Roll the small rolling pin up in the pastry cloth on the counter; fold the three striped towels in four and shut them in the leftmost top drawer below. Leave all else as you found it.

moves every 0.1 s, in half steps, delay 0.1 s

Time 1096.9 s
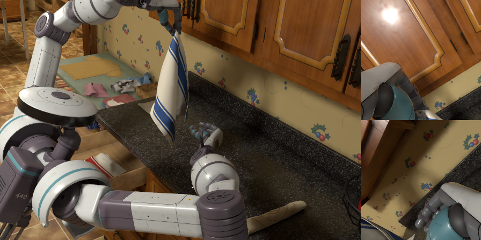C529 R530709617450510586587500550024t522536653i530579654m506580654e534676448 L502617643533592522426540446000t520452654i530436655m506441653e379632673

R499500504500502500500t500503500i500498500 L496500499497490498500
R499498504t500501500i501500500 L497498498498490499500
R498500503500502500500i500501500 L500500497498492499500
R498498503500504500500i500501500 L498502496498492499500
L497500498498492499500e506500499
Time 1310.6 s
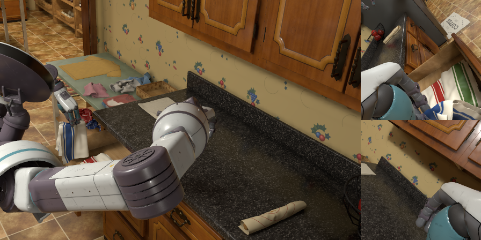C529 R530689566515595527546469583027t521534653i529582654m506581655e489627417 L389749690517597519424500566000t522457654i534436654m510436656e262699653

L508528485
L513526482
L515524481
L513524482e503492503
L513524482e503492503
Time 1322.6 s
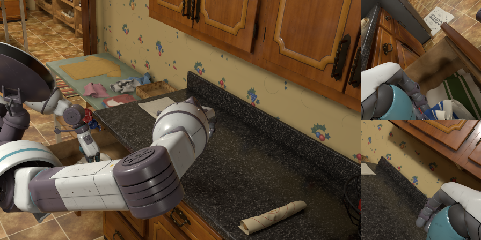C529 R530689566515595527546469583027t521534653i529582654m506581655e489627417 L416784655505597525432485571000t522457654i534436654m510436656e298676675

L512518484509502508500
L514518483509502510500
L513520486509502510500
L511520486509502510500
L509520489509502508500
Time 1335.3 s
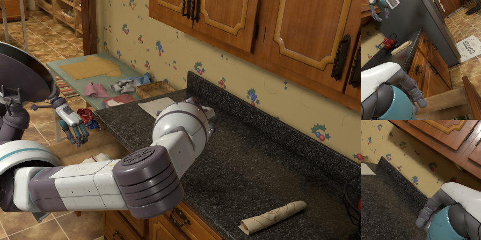C529 R530689565515595527546469583027t521534653i529582654m506581655e489627417 L401749648519598496418518555022t521463653i530421655m506421654e261702651

hold
L485504504500494500500
L469510509500488500500
L459516510498482499500
L457516509498482499500
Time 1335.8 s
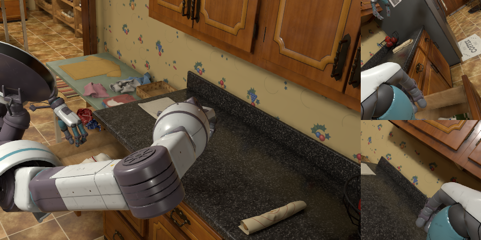C529 R530689566515595527546469583027t521534653i529582654m506581655e490627417 L399750649518598496417518553022t521463653i530421655m506421654e258705647

L455518509498480501500
L453518510498480501500
L453520510500478500500
L452520508499476498500e459530424
L453522503498476499500
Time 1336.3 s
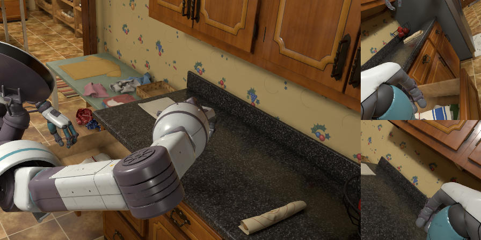C529 R530689566515595527546469583027t521534653i529582654m506581655e490627417 L387754651520598497409520537022t521463653i530421655m506421654e247717631

L454522501498476501500
L456524498498474501500
L458524493498472499500
L461526488498474494500
L460526485500474492500
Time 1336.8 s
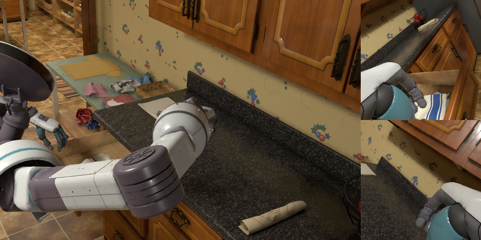C529 R530689566515595527546469583027t521534653i529582654m506581655e490627417 L375761652521598500403521513022t521463653i530421655m506421654e238724610

L459526481500474487500
L459526481500474487500
L463526480500476487500
L465528479500476487500
L470530482500474485500
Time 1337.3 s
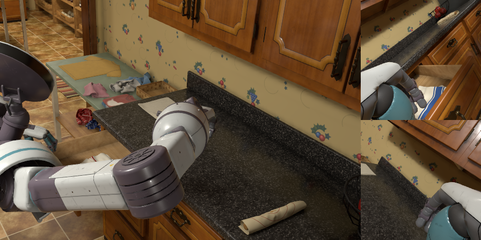C529 R530689565515595527546469583027t521534653i529582654m506581655e490627417 L365767648531595506405531491022t521463653i530421655m506421654e232732580

L472530483498474486500
L479530485500476485500
L484532488504480484500
L490534488506482484500
L494536485508484483500
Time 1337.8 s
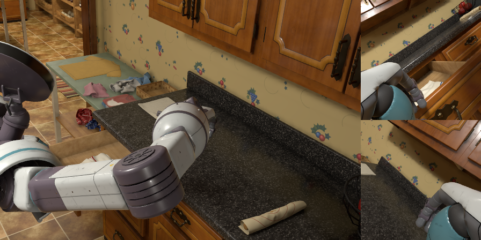C529 R530689565515595527546469583027t521534653i529582654m506581655e490627417 L360774644540591513413542473022t521463653i530421655m506421654e235740551

L499536482508484483500e536528408
L501536481510486483500e529514423
L503534480508486485500e521502436
L503534480508486485500e522502441
L505534482506488486500e527510444
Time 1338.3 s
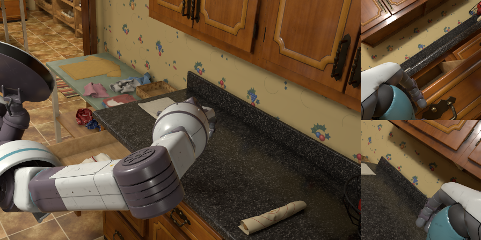C529 R530689565515595527546469583027t521534653i529582654m506581655e489627417 L359783640551582526427558464022t521463653i530421655m506421654e243745530

L505532482506490486500e538518443
L508530483505490488500e544524443
L506528486505490490500e552530443
L505516490
L501506496501498498500
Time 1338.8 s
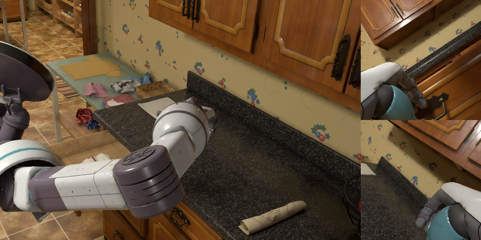C529 R530689565515595527546469583027t521534653i529582654m506581655e490627417 L361791636557574536438568460022t521463653i530421655m506421654e254750515

L500500500
hold
hold
L502504501
L505508503501500498500e506510500
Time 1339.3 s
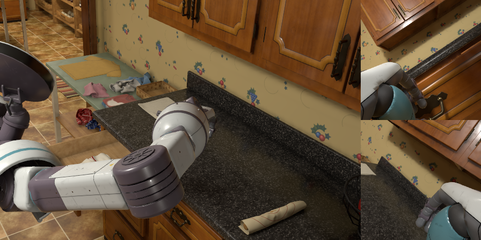C529 R530689566515595527546469583027t521534653i529582654m506581655e489627417 L361792636558573537439569460022t521463653i530421655m506421654e256752513

L507510504503498495500e512514499
L507508504e514514498
L507508504501500498500e514514498
L507510504503500497500e514514498
L507510504503498497500
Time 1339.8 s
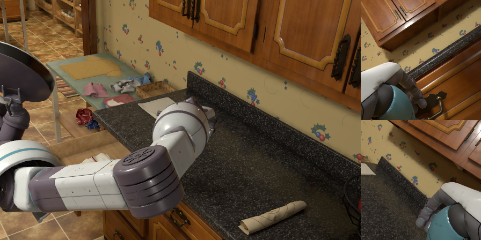C529 R530689566515595527546469583027t521534653i529582654m506581655e489627417 L363793637559571539441570461022t521463653i530421655m506421654e259755512

L507508504501498498500
L507508504501500498500
L507510504501500498500
L507510504501498498500
L507508504501498498500
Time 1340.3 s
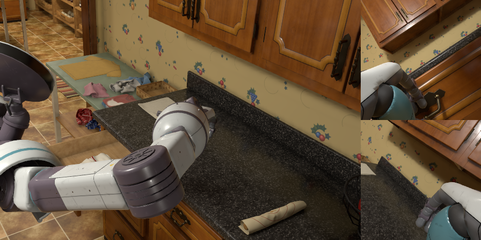C529 R530689565515595527546469583027t521534653i529582654m506581655e489627417 L365796638561568541443573462022t521463653i530421655m506421654e263759512

L507508504501500498500
L507508504501500498500e507510504
L506508505e500506508
L506508505e495504512
L507508504e495504512
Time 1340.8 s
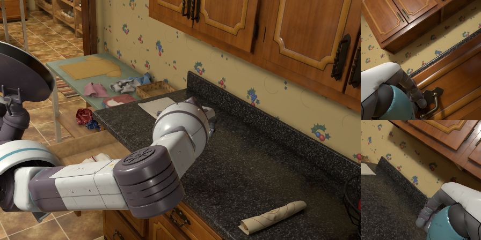C529 R530689565515595527546469583027t521534653i529582654m506581655e489627417 L367798639562567542445575462022t521463653i530421655m506421654e266762512

L508508506e495502512
L508508506e496502514
L507508504e494502514
L507508504e491502513
L507506504e494502514
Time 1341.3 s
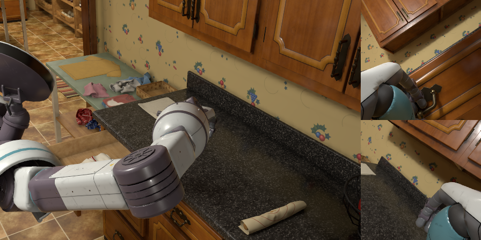C529 R530689566515595527546469583027t521534653i529582654m506581655e490627417 L369800641562567542445575462021t521463653i530421655m506422654e265763515

Lm500498501e495500512
L503504503
hold
hold
Lt500498500i500503500m500501501
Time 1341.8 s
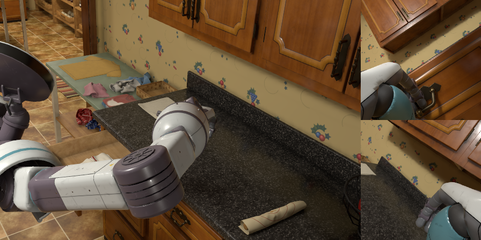C529 R530689565515595527546469583027t521534653i529582654m506581655e490627417 L369801641562566542445575462021t521463653i530421655m506422654e264763516

Lt500496501i500506500m500504501
Lt500496500m500505500
Lt500495500i500506500m500506500
Lt500494500i500506500m500506500
Li500506500m500505500
Lt500495500i500501500
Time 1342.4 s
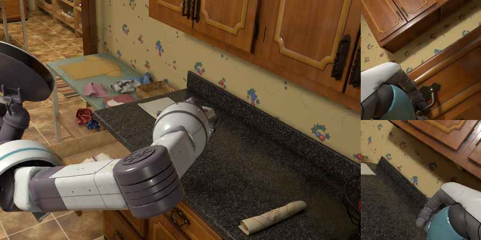C529 R530689566515595527546469583027t521534653i529582654m506581655e489627417 L370801641562567542445575462008t521457653i530428655m506428655e264763516

Lt500495500i500500499m500500499
Lt500495500
Lt500494498i499508498m500504498
Lt502484493i499516495m501509497
Lt503473487i499523491m501513495
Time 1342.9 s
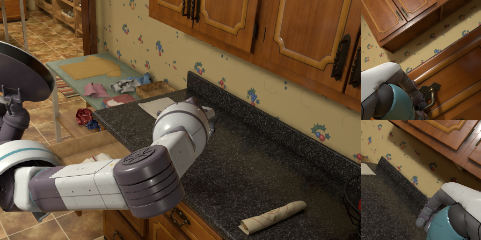C529 R530689566515595527546469583027t521534653i529582654m506581655e490627417 L370801641562567542445574462002t522451654i530428655m505429655e264763517

Lt504471486i499523490m501512495
hold
Lm501507497
Lm500505497
Lt503474488
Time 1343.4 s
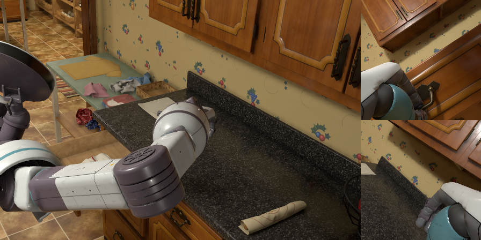C529 R530689566515595527546469583027t521534653i529582654m506581655e489627417 L370802641562567542445574462000t522447651i525435653m506437653e264763517

L502492501t504474488m500506497
L508492506
L515492510
L520492513i503518492
L523492516
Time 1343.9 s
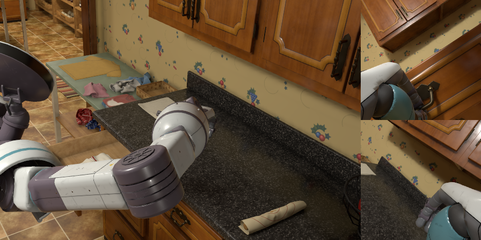C529 R530689566515595527546469583027t521534653i529582654m506581655e490627417 L372802643562567542445574462000t521448652i526436653m506439652e264764518

L523492516
L523492516
L526492517
L528492519
L528492519
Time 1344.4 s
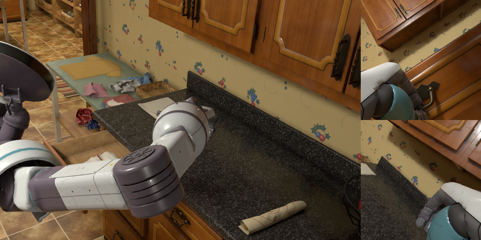C529 R530689566515595527546469583027t521534653i529582654m506581655e490627417 L378802647562567542445574462000t521448652i526436653m506439652e263767526

L528492519
L531492520
L531492520
L531492520
L531492520
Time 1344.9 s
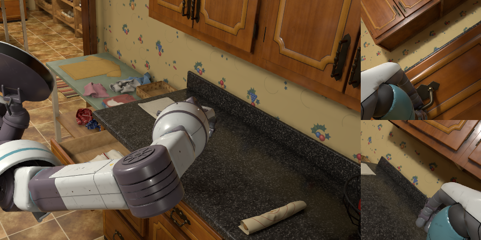C529 R530689566515595527546469583027t521534653i529582654m506581655e489627417 L385802652562567542445574462000t521448652i526436653m506439652e261769537

L533492521
L533492521
L536492523
L536492523
L536492523
